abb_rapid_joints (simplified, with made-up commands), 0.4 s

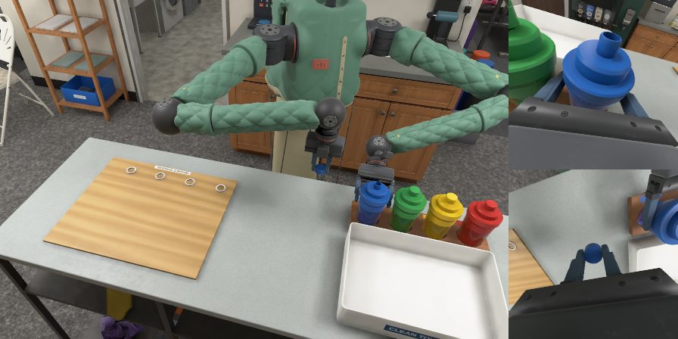R joints 81 51 -74 123 -91 100 98, 637 -186 214, 0 0 -100, 45 89 0, 31. L joints 85 37 -110 127 -3 -65 -81, 720 -19 117, 85 -39 -34, -42 -91 0, 92. Torso joints 739. Base. Camera 1441 -554 987, -73 14 -67, 18 98 1
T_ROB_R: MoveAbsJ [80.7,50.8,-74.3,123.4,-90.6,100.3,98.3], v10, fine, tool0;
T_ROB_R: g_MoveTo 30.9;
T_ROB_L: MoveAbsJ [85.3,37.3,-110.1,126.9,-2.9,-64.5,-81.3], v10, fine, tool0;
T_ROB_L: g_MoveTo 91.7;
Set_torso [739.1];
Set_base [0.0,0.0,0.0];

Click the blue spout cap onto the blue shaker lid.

T_ROB_R: MoveAbsJ [83.6,39.7,-75.4,115.5,-90.5,101.4,101.8], v300, fine, tool0;
T_ROB_R: g_MoveTo 0.2;
T_ROB_L: MoveAbsJ [85.3,37.3,-110.1,127.0,-2.9,-64.6,-81.3], v10, fine, tool0;
